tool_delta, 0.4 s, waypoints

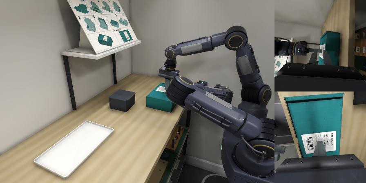R 175 447 1016, -7 100 4, -88 -8 46, 0. L 280 426 956, -61 14 78, 14 99 -7, 20. Base. Camera 528, -1 42 91, 100 1 0

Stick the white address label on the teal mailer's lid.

R499484488501500500501 L499501501 B500500500
